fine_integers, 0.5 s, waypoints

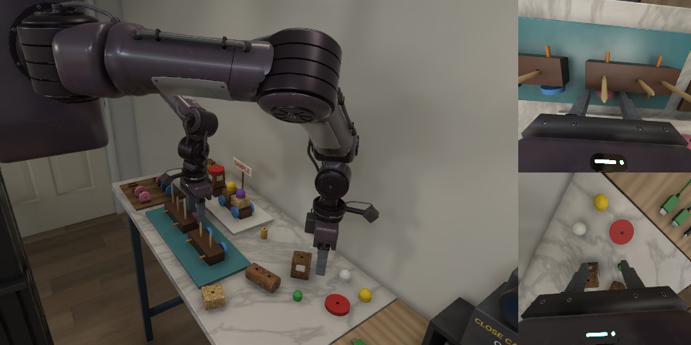R 500 -333 87, 0 0 -100, -73 -69 0, 57. L 367 51 40, 0 0 -100, 0 100 0, 50. Base. Camera 10 -756 604, 53 73 -43, 82 -57 4
49980,-33315,8705,28798,-12445,2,5748,36685,5134,4049,47,-31398,-35,4956,0,0,0

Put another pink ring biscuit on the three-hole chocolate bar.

49980,-33304,8709,28798,-12445,2,5748,36981,6036,10616,-2395,-31313,-35,4956,0,-20,-5
